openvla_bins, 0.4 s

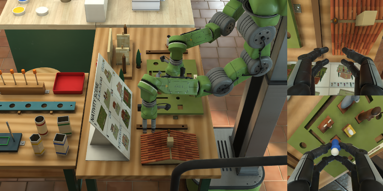R 148 -54 1872, -1 69 72, 65 -54 53, 14, tips 18 -14 147, 18 16 147, -18 6 144, -18 -8 144. L 23 136 1678, 0 71 71, 0 71 -71, 34, tips 18 25 146, 18 -25 146, -18 -25 146, -18 25 146. Base. Camera 1383, 1 -70 -71

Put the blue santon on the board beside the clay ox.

128 132 131 129 127 129 0 128 128 128 128 128 128 128 128 128 128 128 128 128 128 128 128 128 128 67 128 128 128 128 128 128 128 128 128 128 128 128 128 128 128
